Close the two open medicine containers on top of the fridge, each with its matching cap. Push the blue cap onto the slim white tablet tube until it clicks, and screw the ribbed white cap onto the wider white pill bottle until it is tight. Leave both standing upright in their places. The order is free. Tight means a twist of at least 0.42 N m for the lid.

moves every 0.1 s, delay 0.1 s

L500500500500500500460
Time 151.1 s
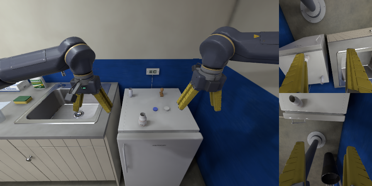C535 R557581337500600500600500495110e630518292 L449588343500600500400500505110e367547323

L505503504500497499460
L512507512501492497460
L521513521501486494500
L528517528502481492500
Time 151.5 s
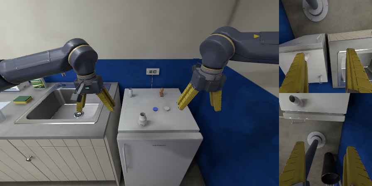C535 R557581337500600500600500495110e630518292 L452590346503600501400503497106e368548325

L533519533502478491460
L536521534501476490469
L536521535500476489500
L535521535500476489500
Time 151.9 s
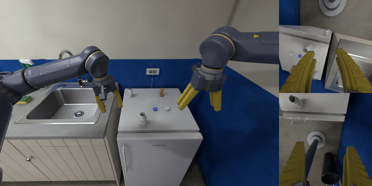C535 R557581337500600500600500495110e630518292 L466598359515599504407515466059e376558331

L535521535500476489500e523534512
L536521534499477489500e525536511
L536521535497477488500
L535520535497477488500
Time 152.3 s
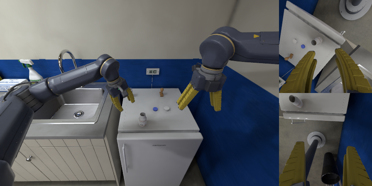C535 R557581337500600500600500495110e630518292 L481607374528596509428527437059e386572337

L535520535497477488500
L536520535496477487500
L536521535495478487500
L535521535494478487500
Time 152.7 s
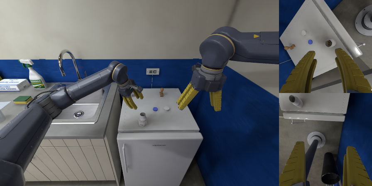C535 R557581337500600500600500495110e630518292 L496616389540591513458531415059e398584340

L536520535493478487500e536534501
L536520535493479486500
L536521535492480486500
L535520536492480486500
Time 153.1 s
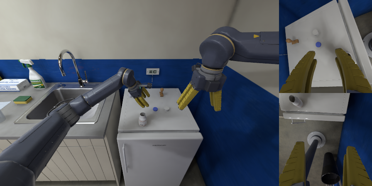C535 R557581337500600500600500495110e630518292 L511625403552584517491525404059e414597341

L535521535491480486500
L534523534491481486500
L531528531491483487500
L527534527492485489500
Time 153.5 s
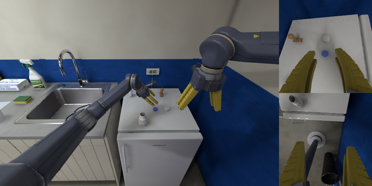C535 R557581337500600500600500495110e630518292 L526634418563575520521509403059e432606340

L518536518495489493500e534515492
L509532509498495496500
L502522503
L500510501501499500500
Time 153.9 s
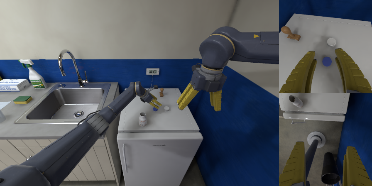C535 R557581337500600500600500495110e630518292 L532648424567571522532499405059e446611338

hold
L500499500
hold
hold
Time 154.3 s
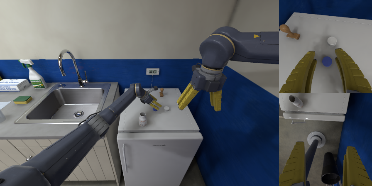C535 R557581337500600500600500495110e630518292 L532649424567571523533500406059e447612337

hold
L500505499
L500510499
L500515499
L500516500
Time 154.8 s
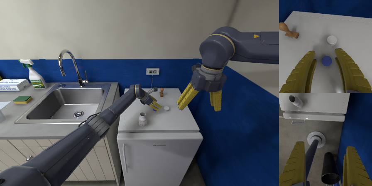C535 R557581337500600500600500495110e630518292 L532652424567571523533500406059e447613337

L500515499
L500511500
L500506500
hold
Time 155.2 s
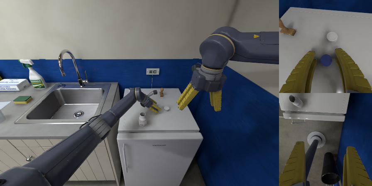C535 R557581337500600500600500495110e630518292 L532658423567571523533500406059e448614335

hold
hold
L500500500500500500460
hold
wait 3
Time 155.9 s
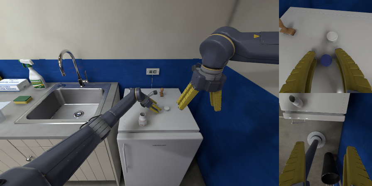C535 R557581337500600500600500495110e630518292 L532658423567571523533500406057e449614335

hold
hold
hold
hold
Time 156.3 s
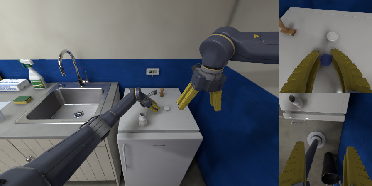C535 R557581337500600500600500495110e630518292 L532657423567571524533500406034e448614335

hold
L494492504499497501500
L487481509498494502500
L480467515498491502500
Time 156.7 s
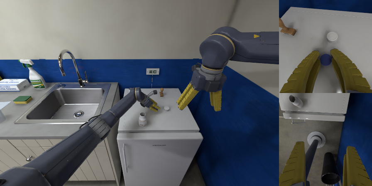C535 R557581337500600500600500495110e630518292 L531657424566571524535500406032e448614336

L477461517498489502500
L472459520499487503500e484483509
L469462521498485503500e485482509
L464469525498482503500e481478510
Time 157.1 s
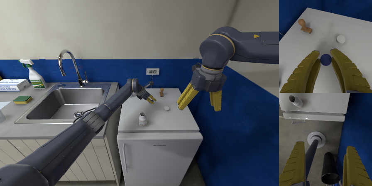C535 R557581337500600500600500495110e630518292 L522641431559574532549499413032e441608340

L460477528499480503500e478475510
L457486530500479502500e478479508
L456494531501478501500e481483505
L455499532502477500500e483485504
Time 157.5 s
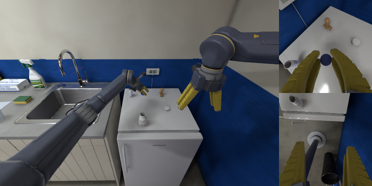C535 R557581337500600500600500495110e630518292 L505631442545577546571500430032e432598344

L455500531503477499500e484485504
L457499530504479498500e487486503
L462500527505481498500e490487503
L470500521504485498500e494492502
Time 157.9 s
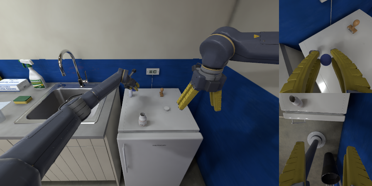C535 R557581337500600500600500495110e630518292 L487630456529574561590500457032e426592345

L479500514503490499500e497495501
L490499507502495499500e498497501
hold
L500500500
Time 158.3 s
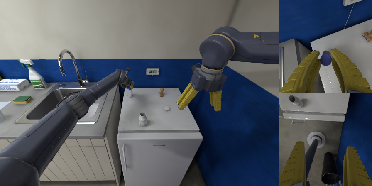C535 R557581337500600500600500495110e630518292 L477630462520571568596500471032e424589346

hold
hold
L502503505
L504506511
L506509514
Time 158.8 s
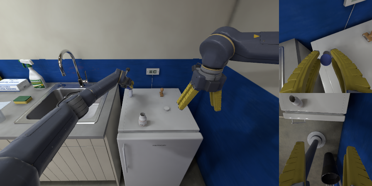C535 R557581337500600500600500495110e630518292 L477631463520570568596500472032e426589346

L506512514
L504512509
L502510504
L500509500
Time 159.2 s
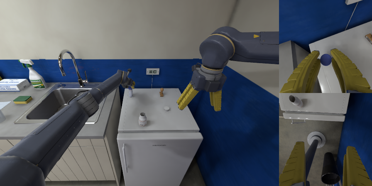C535 R557581337500600500600500495110e630518292 L479635468521571568596499471032e437587347

L499509500
L500506500
hold
hold
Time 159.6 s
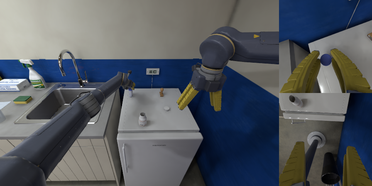C535 R557581337500600500600500495110e630518292 L479638469520570568596500472032e438588347

L500502500500500500514
hold
hold
hold
hold
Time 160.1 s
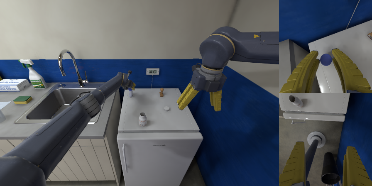C535 R557581337500600500600500495110e630518292 L479639468520570568596500472046e439588347

hold
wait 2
L500499500
L500495500
L500491500
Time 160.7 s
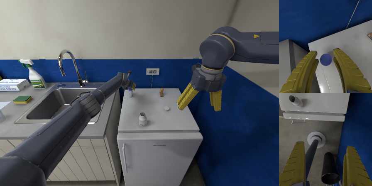C535 R557581337500600500600500495110e630518292 L479639468520570568596500472047e439589347

L500489502
L500491504501500500500
hold
hold
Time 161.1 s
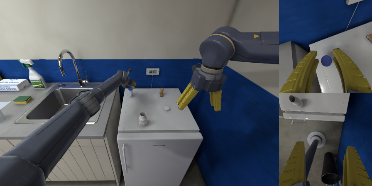C535 R557581337500600500600500495110e630518292 L479635469520570568596500471047e438587348

L500500500
hold
L500500500500500500460
L500500500500500500460
L500500500500500500460
L500500500500500500460
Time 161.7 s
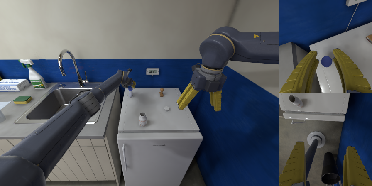C535 R557581337500600500600500495110e630518292 L479634469520570569596500472042e438587348

L500500500500500500463
hold
hold
hold
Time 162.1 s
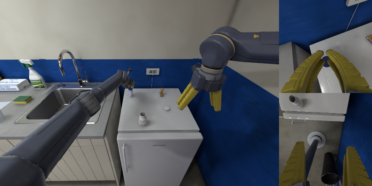C535 R557581337500600500600500495110e630518292 L479634469520570569596500472005e438587348

hold
hold
hold
hold
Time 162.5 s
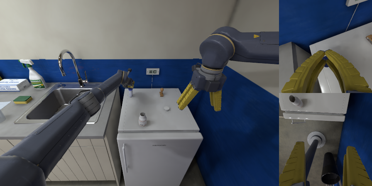C535 R557581337500600500600500495110e630518292 L479634469520570569596500472000e438587348

L500502500
L500505500
L500509500
L500510500
L500511500
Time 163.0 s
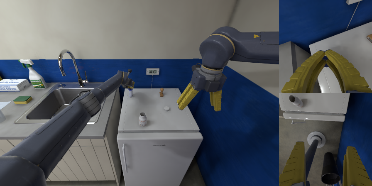C535 R557581337500600500600500495110e630518292 L479636470520570569596500471000e439587348

L500516500
L500519500
L500522499
L499524499
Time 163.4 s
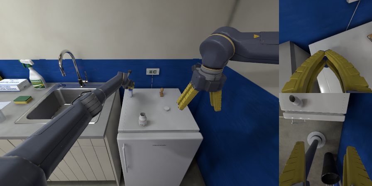C535 R557581337500600500600500495110e630518293 L480637470521569569596500471000e441587348

L499526499
hold
hold
L499520498
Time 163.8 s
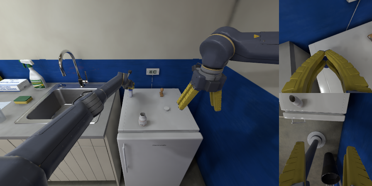C535 R557581337500600500600500495110e630518293 L480638471521569569596500471000e442587348

L499515498
L499507499
L500499499
L500494500
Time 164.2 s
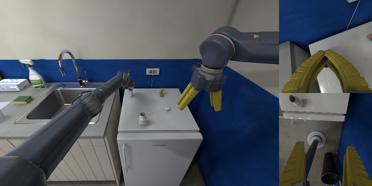C535 R557581337500600500600500495110e630518292 L479637470520570569596500471000e440587348

L500492500
L500492500
hold
hold
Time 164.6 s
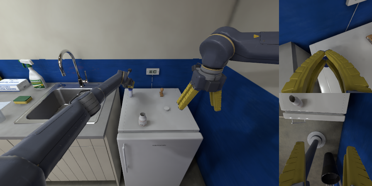C535 R557581337500600500600500495110e630518292 L479635470520570569596500472000e438586348

hold
R500507509501501500460 L498492493500500500540
R499515520502501500460 L497484485500501499540
R498522529502502499460 L494484474501504498540
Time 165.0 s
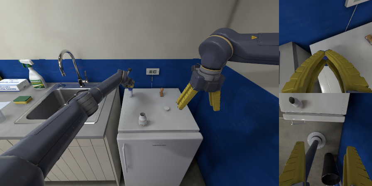C535 R557583340500600501600500494110e630519293 L479632468520570569596500472000e436587348

R498525535503502499500 L494488464500508498540
R497528539504502499461 L493493457500510498540
R498530541504503499500 L494495453501512497540e445517479
R498531542505503499500 L495500451501513496540e449518476
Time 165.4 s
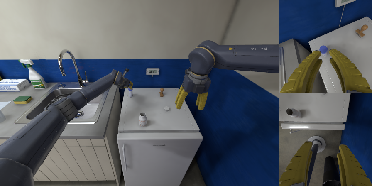C535 R556594355501600504600499491071e625525300 L476627452529568567592498461030e413591343

R497531543505502499500 L494501451502513496539
R498532543505502499500 L495502451502513496500
R497532543505503500500 L495502451503513495500
R497531543505503500500 L495502452503513495500
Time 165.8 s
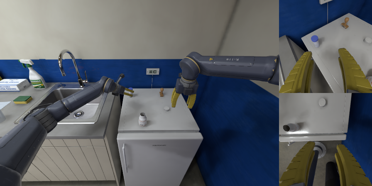C535 R555607373503599510599499487064e617534308 L474628432544564563584496446077e392597332

R497531543505503499500 L494502451504513495500
R498531543505503499500 L496503451504512495500
R498531543505503499500 L498504451505512495500
R498531543505502500500 L502506451505512495500
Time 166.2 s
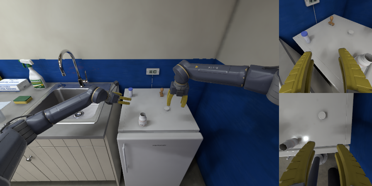C535 R554620391504599515598499483064e607544316 L472629411558557558573494432077e376602320

R497531543505502500500 L504509452506511495500
R498531543505503499500 L508512453506511495500
R497532543505503499500 L512514454506510495500e484509476
R497534540505502499500 L515516457506509495500
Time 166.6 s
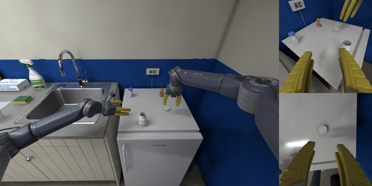C535 R553634409505598520598499479064e594556323 L474633392570548553562496421077e366606308

R498536537505502500500 L518518459506508495500
R499534527504502500500 L516516466505507496500
R499530515 L513513474504505497500
R499518506 L508507485502503498500
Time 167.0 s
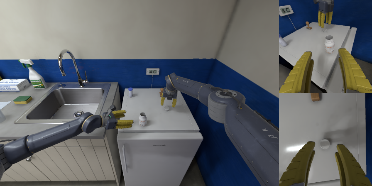C535 R552648422505597524597500476064e575570327 L481639376578539549553500415077e363612299

R500507502
L500500499
hold
hold
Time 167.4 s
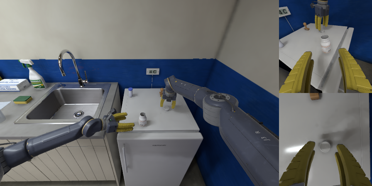C535 R552651423506597525597500476064e571574327 L482641373579538548552500414077e363614297

R500505500
R500511500
R500516500
R500517500
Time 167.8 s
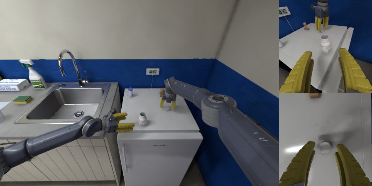C535 R552654423506597525597500476064e570575327 L482641373579538548551500414077e363614297

R501516500
R501512500
R500506500
hold
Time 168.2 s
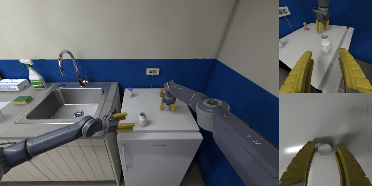C535 R553660423506597525597500476064e566580326 L482641373579538548551500414077e363614297

hold
R499501500500500500460
R500501500501500500460
R500501500500500500460
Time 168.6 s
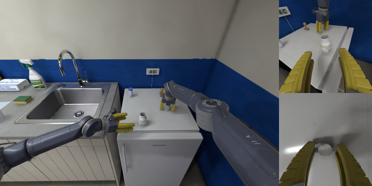C535 R553660423506597525597500476064e566580326 L482641373579538548551500414077e363614297

R500501500500500500500
R499501500500500500466 L500500500
hold
hold
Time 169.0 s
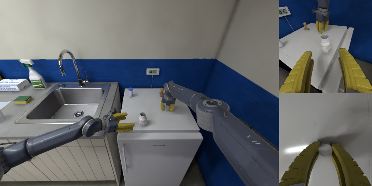C535 R552660423506597525597500476034e566580326 L482641373579538548551500414077e363614297

R500501500
hold
hold
hold
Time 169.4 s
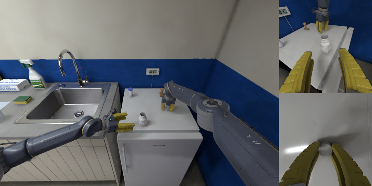C535 R553660423506597525597500476033e566580326 L482641373579538548551500414077e363614297

hold
R495491497500499500500
R489479493500498500500
R485466488500496500500
R481459484499495501500
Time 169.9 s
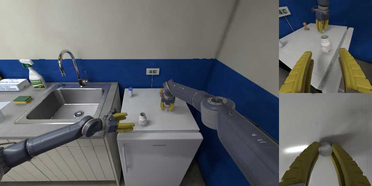C535 R550656421506596526597500477033e571576327 L482641373579538548551500414077e363614297

R478456482499495501500e523468499
R475458481499494500500
R470464478499493500500
R465471474499492500500
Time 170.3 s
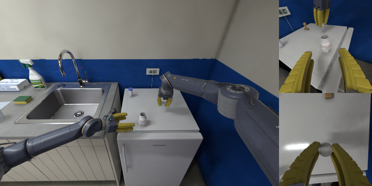C535 R541639414504596526599500485033e582562326 L482641373580538548551500414077e363614297

R461481471499492501500
R458490469499491501500
R457497468499490500500
R457499468499490500500
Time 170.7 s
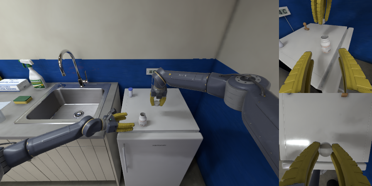C535 R526630402501597526600500497033e583554326 L482641373580538548551500414077e363614297

R461500471500491500500
R465500474500492501500
R472500479500494501500
R481500486499496500500
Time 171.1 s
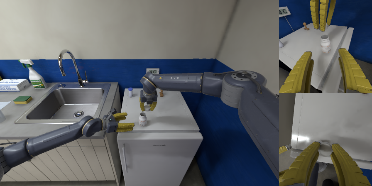C535 R509630390498596526599500510033e579552327 L482641373579538548551500414077e363614297

R491500493499497500500
hold
hold
R500501500
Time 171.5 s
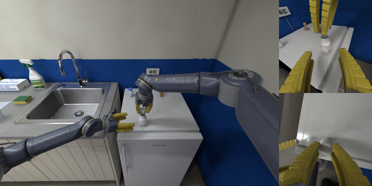C535 R504630386496597525599500515033e577551327 L482641373579538548551500414077e363614297

hold
hold
hold
R499505500e500507500
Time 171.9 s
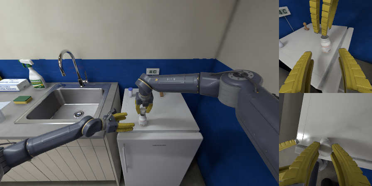C535 R504630386496597525599500515033e577552327 L482641373579538548551500414077e363614297

R499511499
R500514499
R500513500
R500511500
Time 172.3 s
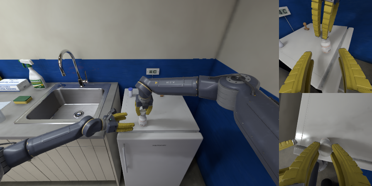C535 R504634386496597525599500515033e577555327 L482641373579538548551500414077e363614297

R500509500
R500505500
hold
hold
